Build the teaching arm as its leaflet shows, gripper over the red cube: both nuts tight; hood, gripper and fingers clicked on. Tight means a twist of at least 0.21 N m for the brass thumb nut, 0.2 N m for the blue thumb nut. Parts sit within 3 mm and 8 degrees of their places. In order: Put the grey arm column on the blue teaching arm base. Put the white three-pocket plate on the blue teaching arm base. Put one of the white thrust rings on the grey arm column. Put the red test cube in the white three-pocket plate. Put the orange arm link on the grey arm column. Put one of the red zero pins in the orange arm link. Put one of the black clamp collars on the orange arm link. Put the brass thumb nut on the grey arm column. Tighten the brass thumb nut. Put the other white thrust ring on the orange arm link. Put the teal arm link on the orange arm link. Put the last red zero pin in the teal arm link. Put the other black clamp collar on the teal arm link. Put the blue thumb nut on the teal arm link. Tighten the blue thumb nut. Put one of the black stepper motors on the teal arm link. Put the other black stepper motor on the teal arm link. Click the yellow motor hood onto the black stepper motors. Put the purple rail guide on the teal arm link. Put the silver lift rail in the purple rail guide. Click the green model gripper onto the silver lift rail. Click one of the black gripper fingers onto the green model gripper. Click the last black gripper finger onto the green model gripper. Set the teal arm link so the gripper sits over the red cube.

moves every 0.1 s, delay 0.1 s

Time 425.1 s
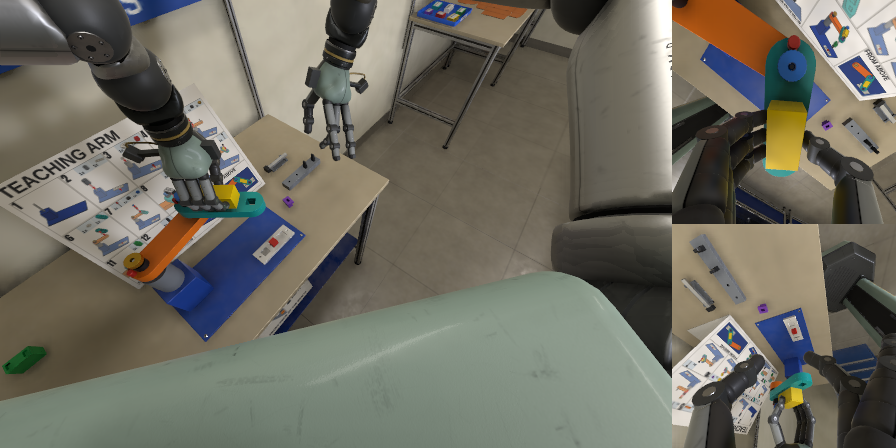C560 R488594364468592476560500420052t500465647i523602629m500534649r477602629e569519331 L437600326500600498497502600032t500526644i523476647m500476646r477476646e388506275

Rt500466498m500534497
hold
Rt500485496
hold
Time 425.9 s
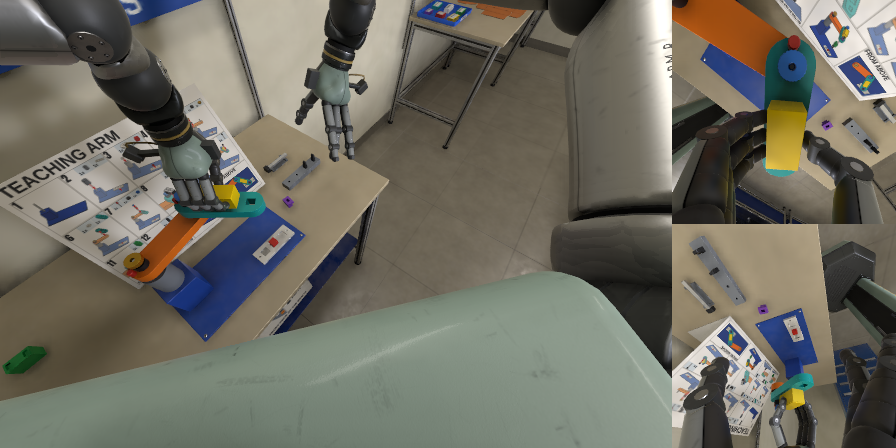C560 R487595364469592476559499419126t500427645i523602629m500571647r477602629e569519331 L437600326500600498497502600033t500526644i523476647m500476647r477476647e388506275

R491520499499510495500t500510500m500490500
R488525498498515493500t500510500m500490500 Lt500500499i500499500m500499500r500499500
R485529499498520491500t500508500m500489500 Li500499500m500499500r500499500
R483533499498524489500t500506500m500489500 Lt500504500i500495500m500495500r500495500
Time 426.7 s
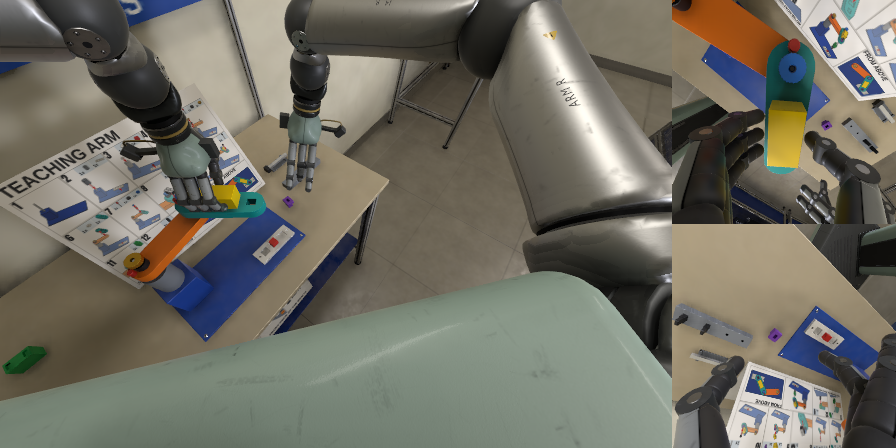C560 R475621364483598486498486401083t500445645i523602629m500546646r477602629e552533336 L436599326500600498497502600047t500534644i523469647m500469647r477469647e388506274

R483536499502532489500t500508500m500489487e460515496 L492482499500500498500e498489488
R483533499503529491500t500509497m500490489e464519495 L479487499500500496500
R484532499503526493500t500509493m500491493e466523494 L467493499500501493500
R486529500503522494500t500510490m500497497 L457498499501501489500
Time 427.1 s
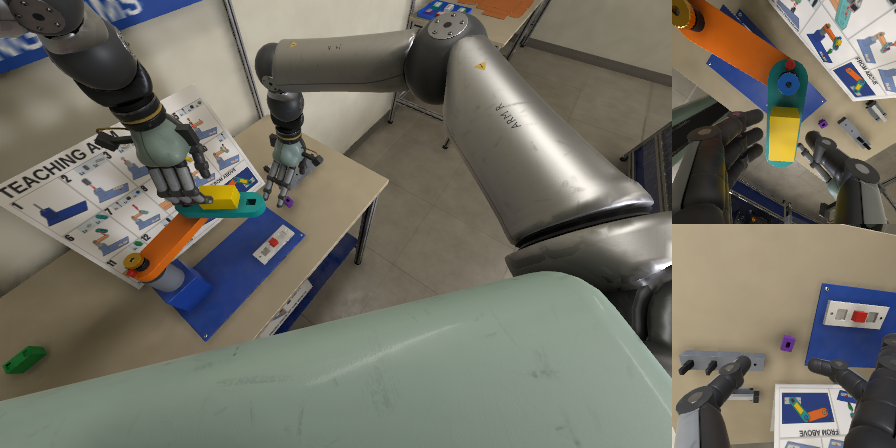C560 R467637365493600494452492413060t500454644i523602629m500531632r477602629e536541335 L430593326505600498497502600048t500534645i523468647m500468647r477468647e385503269

R487526500503518495500t500509488m500497499 L452500500501500487500
R490522499503514496500t500510489m500498500 L452501499500500487500e478513473
R493518498502511498500t500509493 L454501499501500487500e484510478
R496512499502507499500t500502502m500497499 L460500499501500489500e488510485
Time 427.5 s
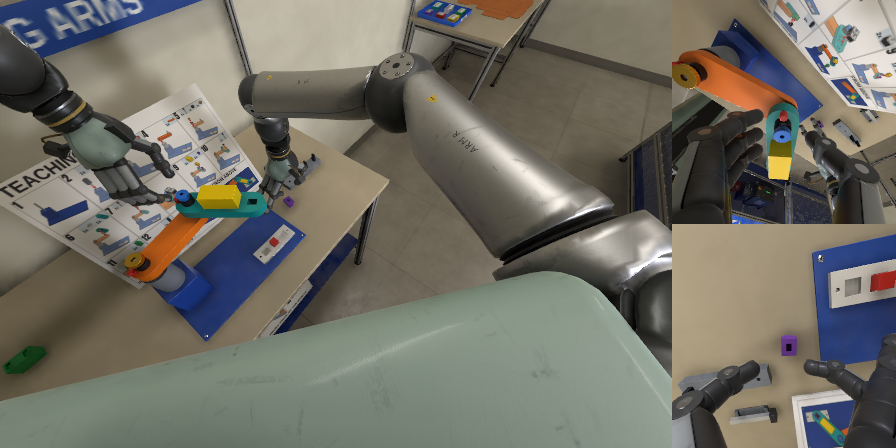C560 R462648365500600499431499428043t500467631i523602629m500528631r477602629e525550331 L410593326525597499498501600048t500534645i523468647m500468647r477468647e374509255

R498508500502504499500t500500504i500496503m500491497r500497503 L465499499501500491500e492510493
R500504499501502500500t500497500i500500499m500499500r500500499 L470500500500500493500
Rt500502497i500501499m500502501 L476500500500500495500
Rr500501499 L483500499500500497500
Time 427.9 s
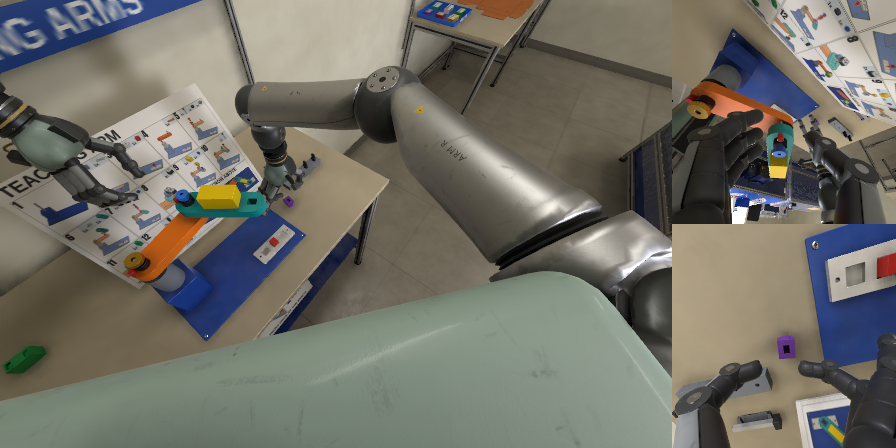C560 R461652365501600501427501432038t500468631i523600631m500523629r477601631e521553329 L395593326538592500498501600048t500534645i523468647m500468647r477468647e369513250

L489499499500500498500
Rt500502499m500501500
Rt500502500r500504497 L500499498
Rt500502500
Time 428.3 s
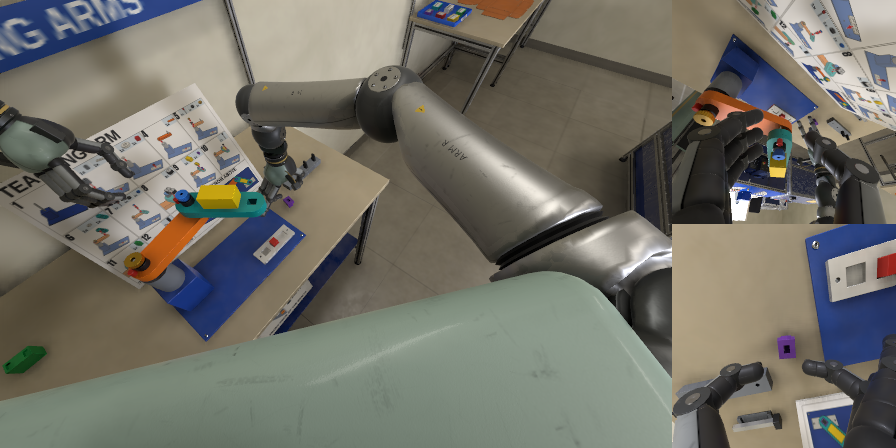C560 R461652365500600501427501432039t500470629i523603629m500526630r477601631e521553329 L390593326541591500498501600048t500534645i523468647m500468647r477468647e369513250

Rr500502498
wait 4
L502499500
hold
hold
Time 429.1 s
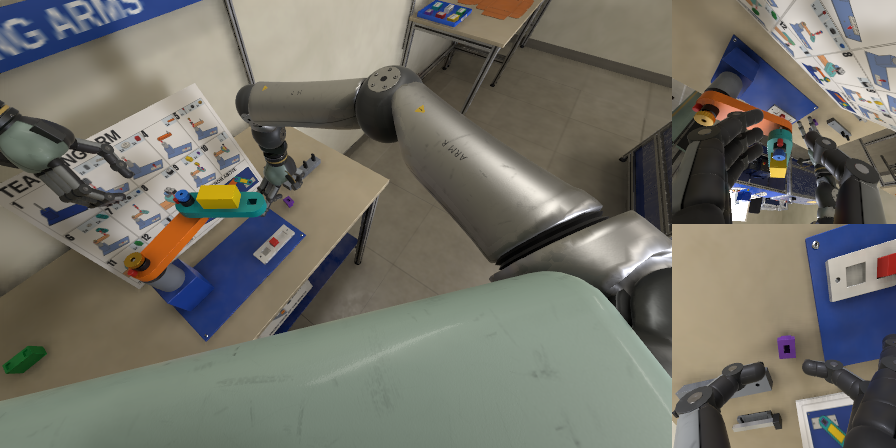C560 R461652365500600501427501432037t500472629i523603629m500526630r477603629e521553329 L390594326541591500498501600048t500534645i523468647m500468647r477468647e369513250

hold
R501503498
R500508498
R499514498
R499518498499499500500
